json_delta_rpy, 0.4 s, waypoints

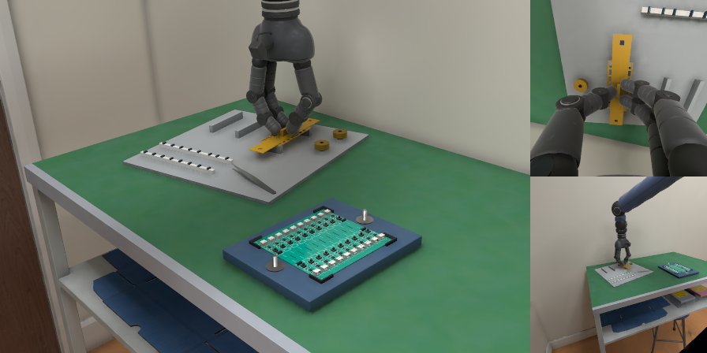R 912 60 823, 0 0 -100, -42 91 0, 3, tips 0 -14 176, 15 12 178, -15 12 178. Camera 390 -819 1189, 43 80 -41, 87 -50 -5

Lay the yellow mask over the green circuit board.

{"arm": {"position": {"x": 0.2, "y": -0.1, "z": 3.2}, "grip": 0.00, "thumb": {"thumb_x": 0.0, "thumb_y": 4.3, "thumb_z": -1.8}, "index": {"index_x": 0.0, "index_y": -3.0, "index_z": -1.1}, "middle": {"middle_x": 0.0, "middle_y": -2.9, "middle_z": -1.2}}}
